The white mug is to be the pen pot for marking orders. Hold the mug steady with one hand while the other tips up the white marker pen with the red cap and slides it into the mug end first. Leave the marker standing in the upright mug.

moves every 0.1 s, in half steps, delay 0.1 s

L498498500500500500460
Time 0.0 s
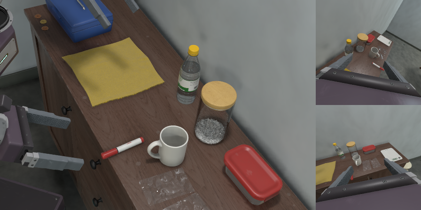C547 R468687394582552525535491407110e383601400 L486690507561559446439491421110e412602519

R504508506500498500500 L500506490506506498460
R512518514502494498500 L505518476514514496460
R525534525506490498500 L509534456524524495460
R537548531508488498500 L514546442534532493468
R545558537508486496500 L512554430542540491500
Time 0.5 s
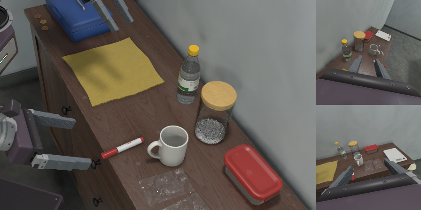C547 R471692398581550531539493408110e388603397 L488696500556564447429502429038e414602517

R549564542508484496500 L508558424546544489500
R549568542508484496500 L503560420546548489500
R549568542510484494500 L499560420546550489500
R551568542508484494500 L494560422546552487500
R551568540508486494500 L490560424546552487500
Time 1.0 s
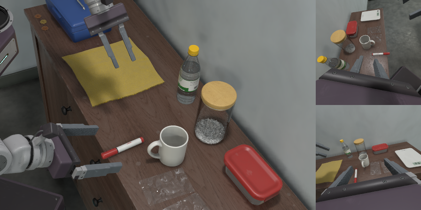C547 R485710409577545546552499415110e410618389 L490712480541580456409531472038e424605508

R551566540508488494500 L484560427546552487500
R549566542506490494500 L480558429546552487500
R549566544506492494500 L474556429548552488500
R547566544504492492500 L472556433548554488500
R547566546504494492500 L470558437548554488500
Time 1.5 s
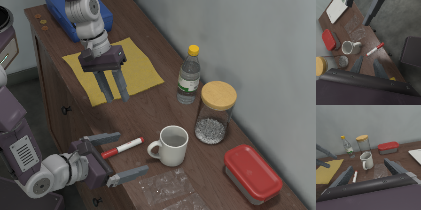C547 R498726419573539556560501420110e427640389 L486726463534590474412540526038e431610491

R545568547504496494500 L468560439550554488500
R541562547504496494500 L470558445548548488500
R533554543502496494500 L473556457544542491500
R525542537500498494500 L481550471534532493500
R517530529500500496500 L491540484524520495500
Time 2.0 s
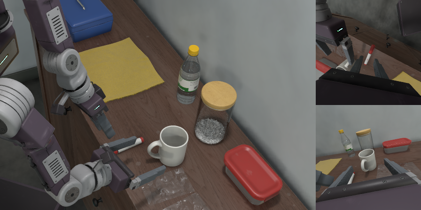C547 R509744431572532562565501424110e435663396 L479742448537593500440524576038e432622467

R509516518 L496524492512510496500
R504504508 L498508498504504498500
hold
hold
hold
hold
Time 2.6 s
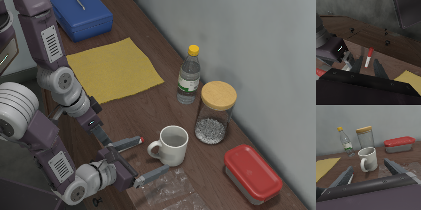C547 R512748435572531562565500424110e436669399 L478748445540591507448516584038e432628460

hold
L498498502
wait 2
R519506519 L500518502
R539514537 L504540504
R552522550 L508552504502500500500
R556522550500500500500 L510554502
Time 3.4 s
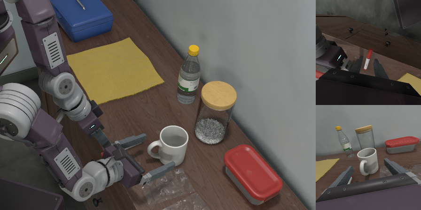C547 R517750440572531562565500424110e437672402 L479754446540592508448516584038e434631459

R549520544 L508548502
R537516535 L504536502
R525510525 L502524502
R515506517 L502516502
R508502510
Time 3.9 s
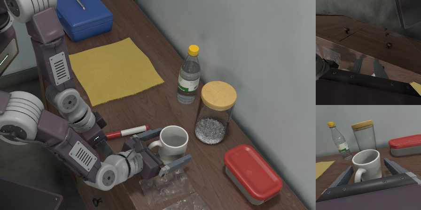C547 R528755449572531563566500425110e436686409 L481764446540591508448515584038e438641456

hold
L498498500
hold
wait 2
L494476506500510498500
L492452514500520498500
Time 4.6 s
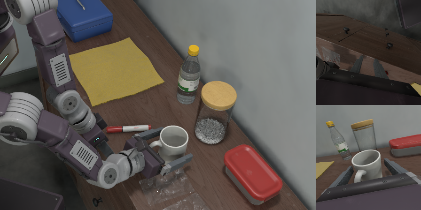C547 R529755450572531562565500424110e436688410 L481765446540591508448515584038e439642456

L493446532500528500500
L496456552500532500500
L500476566500534500500
L504496568500534500500
L508516564500530502500
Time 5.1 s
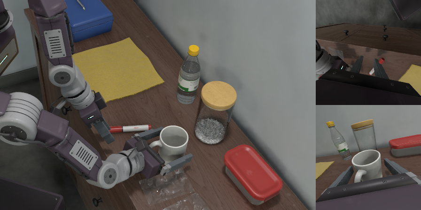C547 R529755450572531562566500424110e436688410 L480755454541591499468516593038e440630467

L510532556500522500500
L509538538500514500500
L507538520
L506530508
L502520502
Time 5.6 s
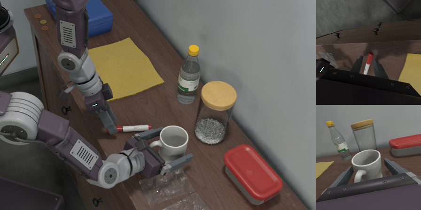C547 R529755450572531562565500424110e436688410 L483762468539591490488516598038e450636477

L500508500
hold
hold
R498498500500500500460 L498500502500500500462
R498498500500500500460
R498498500500500500460
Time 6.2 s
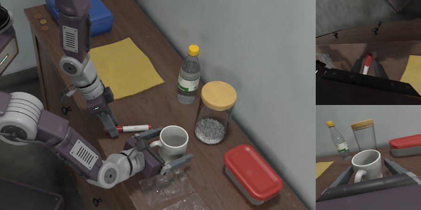C547 R529755450572531562565500424110e436688410 L483765468539591490487516598038e452639477

R498498500500500500460
R496498500500500500460
R496498500500500500490
R496498500500500500490
R498498500500500498490
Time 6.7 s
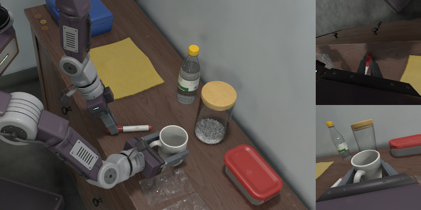C547 R529755450572531562565500424077e436688410 L483765469539591490487516598016e452639477

hold
hold
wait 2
L500478500500494502500
L504454498498488504500
L514428492492474508500
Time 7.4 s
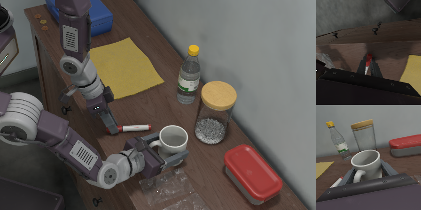C547 R529755450572531562565500424077e436688410 L483764469539592491486516598016e451638477

L522414489486462514500
L525420481479460515500
L525436479477462515500
L529444477477462515500
L537436467469458517500
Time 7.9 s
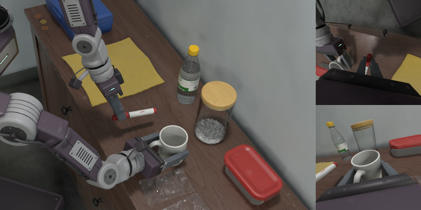C547 R529755450572530562565500424077e435688410 L489745465532594489455525586016e443623483

L547426455459450519500
L554420450451448520500
L560420450449450522500
L562424454449454522500
L559428458449458522500
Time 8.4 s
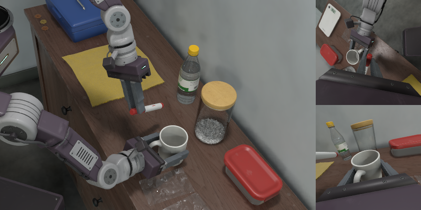C547 R529755450572530562565500424077e435688410 L500729456524592470422537551016e442619489

L559432462449460522500
L557438468451462522500
L555450474451464522500
L555460480451466524500
L548476486453468525500
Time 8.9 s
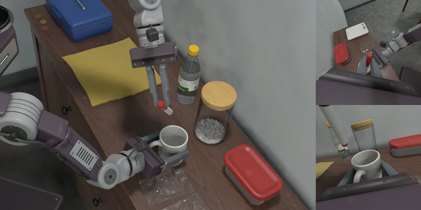C547 R529755450572531562565500424077e436688410 L515711446522578441404529503016e448625496

L542494489459470523500
L532510493467474519500
L520518497477480515500
L510514498488486510500
L502506500
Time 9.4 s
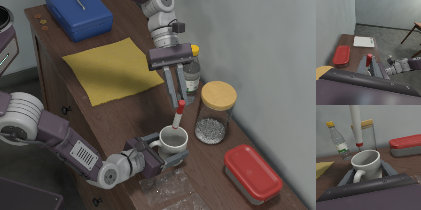C547 R529755450572531562565500424077e436688410 L527709443526557422405503470016e455635500

hold
hold
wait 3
L496498498
hold
L496498498
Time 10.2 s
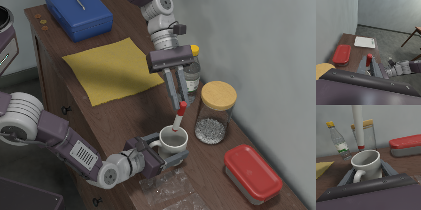C547 R529755450572531562565500424077e435688410 L528710443527556422405500467016e456636500

hold
hold
L498522500
L498546502
L498564502
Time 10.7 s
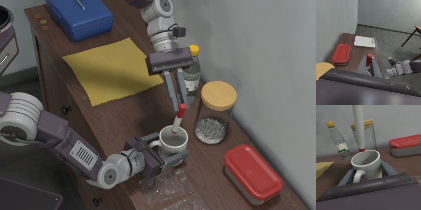C547 R529755450572530562565500424077e435688410 L527713443527556422405500468016e456637499

L496570502
L496572502
L496572502
L496562502
L496548502
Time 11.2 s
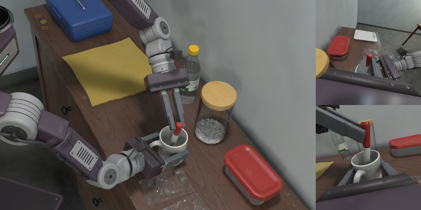C547 R529755450572531562565500424077e436688410 L527732443527556422405500468016e461649500

L496532502500500500500
L498518500
L498508500
hold
hold
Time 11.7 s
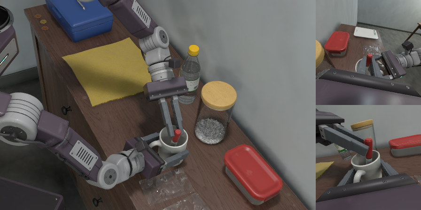C547 R529755450572530562565500424077e435688410 L527738443527555421405500468016e463656500

L498502500502500500528
hold
hold
hold
hold
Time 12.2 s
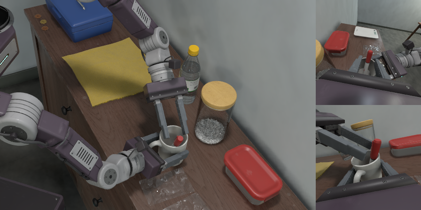C547 R529755450572530562565500424077e436688410 L527739444527556422405500468044e463656500

hold
hold
R498498502500500500533 L491484518
L485468538
L480456551
R494496498 L478450555
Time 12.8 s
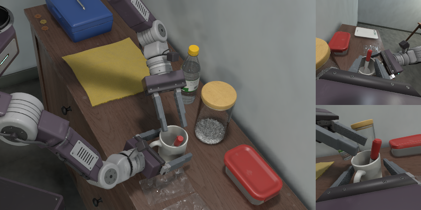C547 R529755450572531563566500425110e435688410 L525735449527556422405500467044e462652502

R481490483 L476444557
R463482469 L476442553
R449474458 L481450541
R442468452 L485462528
R440464450 L492478514
